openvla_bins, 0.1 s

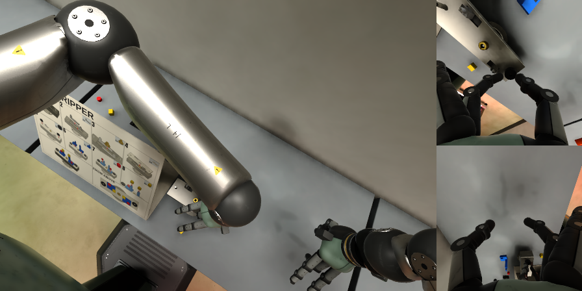R 251 258 553, -11 37 92, -52 77 -37, 52, tips 0 -35 145, 23 103 129, 0 34 147, -23 103 129. L -7 191 604, -11 36 93, 97 -15 17, 20, tips 0 20 145, 23 -102 129, 0 -18 147, -23 -102 130. Base. Camera 1582, 11 -36 -93

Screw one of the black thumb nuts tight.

128 128 128 128 128 128 105 128 128 128 128 128 128 128 128 128 128 128 128 128 129 128 132 113 87 41 128 128 128 128 128 128 128 128 128 128 128 128 128 128 128
